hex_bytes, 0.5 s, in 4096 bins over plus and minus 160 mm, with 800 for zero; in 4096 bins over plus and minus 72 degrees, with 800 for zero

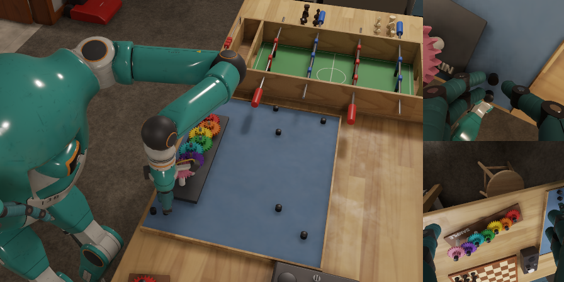R -331 701 455, 26 96 11, 36 -20 91, 126, tips 0 -75 146, 12 74 147, -12 74 147. L -106 898 718, 0 100 3, 17 3 -99, 19, tips 0 18 146, 12 -17 147, -12 -17 147. Base. Camera 952, 0 70 72, 100 0 0

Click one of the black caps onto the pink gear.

8008008008008008000008008008008008008008008008007D8826906800800800DAE800800800800800800800800800800800800
